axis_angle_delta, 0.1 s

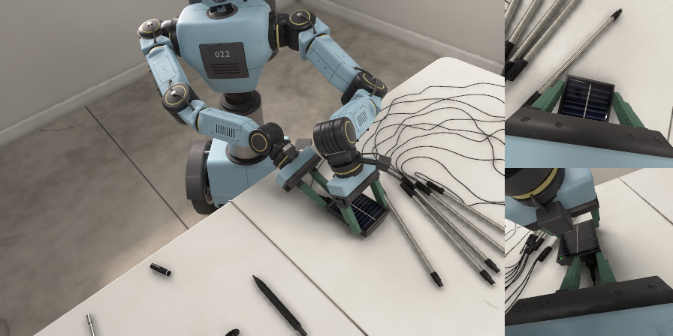R 570 316 24, 55 72 -42, 76 -64 -8, 29. L 622 408 30, 33 38 -86, 77 -64 1, 87. Camera 1159 295 767, -67 -17 -73, -12 99 -12

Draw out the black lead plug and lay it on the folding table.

right position: 0.2 -0.1 -0.1; rotation: 0.64 0.77 0.00 7.9
left position: 0.0 0.0 0.0; rotation: -0.92 0.31 0.22 0.1; gripper: 7.5
